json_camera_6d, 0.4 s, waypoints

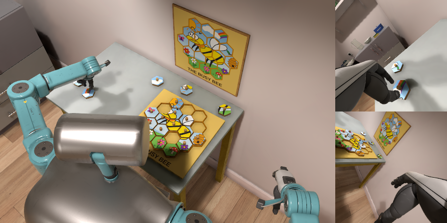R 339 252 927, 5 59 80, 24 -79 56, 96, tips 15 -12 123, 21 106 124, 4 106 125. L -380 -122 1411, 5 59 80, 83 42 -36, 12, tips 15 -28 124, 15 -67 125, 7 -43 74. Base. Camera 1104, -5 -60 -80
{"right": {"position": [0.339, 0.252, 0.927], "rotation": [-0.970, -0.161, 0.184, 0.238, -0.790, 0.565], "gripper": 0.096, "thumb": [0.015, -0.012, 0.123], "index": [0.021, 0.106, 0.124], "middle": [0.004, 0.106, 0.125]}, "left": {"position": [-0.380, -0.122, 1.411], "rotation": [0.548, -0.690, 0.472, 0.834, 0.415, -0.362], "gripper": 0.012, "thumb": [0.015, -0.028, 0.124], "index": [0.015, -0.067, 0.125], "middle": [0.007, -0.043, 0.074]}, "base": [0.000, 0.000, 0.000]}

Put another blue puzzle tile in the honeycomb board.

{"right": {"position": [0.339, 0.253, 0.928], "rotation": [-0.970, -0.161, 0.183, 0.238, -0.789, 0.566], "gripper": 0.096, "thumb": [0.015, -0.012, 0.123], "index": [0.021, 0.106, 0.124], "middle": [0.004, 0.106, 0.125]}, "left": {"position": [-0.392, -0.119, 1.424], "rotation": [0.482, -0.718, 0.502, 0.875, 0.365, -0.318], "gripper": 0.012, "thumb": [0.015, -0.028, 0.124], "index": [0.015, -0.067, 0.125], "middle": [0.007, -0.043, 0.075]}, "base": [0.000, 0.000, 0.000]}
